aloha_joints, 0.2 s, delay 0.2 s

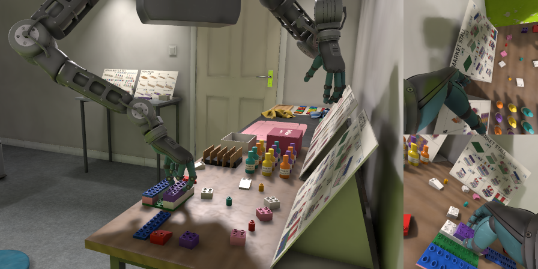R joints 7 49 -68 106 4 -29 34, 296 -122 50, 1 2 -100, 70 71 2, 25, tips 15 26 124, 24 66 125, 7 66 125, -10 43 56. L joints -18 53 3 139 47 -97 36, 302 305 308, -46 0 -89, -89 0 46, 96, tips 15 12 123, 21 -106 124, 4 -106 125, -13 -107 122. Torso joints 562. Base. Camera 1121 -364 390, -91 34 -22, 34 94 2
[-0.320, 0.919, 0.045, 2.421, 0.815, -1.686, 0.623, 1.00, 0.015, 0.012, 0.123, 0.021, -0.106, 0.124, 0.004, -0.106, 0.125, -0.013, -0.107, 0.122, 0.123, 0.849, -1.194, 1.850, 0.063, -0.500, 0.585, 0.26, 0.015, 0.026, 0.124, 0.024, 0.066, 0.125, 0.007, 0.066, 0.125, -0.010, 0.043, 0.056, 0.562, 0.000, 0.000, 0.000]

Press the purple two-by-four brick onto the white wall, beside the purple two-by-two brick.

[-0.325, 0.921, 0.051, 2.423, 0.817, -1.686, 0.622, 1.00, 0.015, 0.012, 0.123, 0.021, -0.106, 0.124, 0.004, -0.106, 0.125, -0.013, -0.107, 0.122, 0.102, 0.820, -1.189, 1.795, 0.035, -0.469, 0.589, 0.11, 0.019, 0.060, 0.110, 0.021, 0.047, 0.119, 0.005, 0.050, 0.118, -0.010, 0.043, 0.056, 0.562, 0.000, 0.000, 0.000]
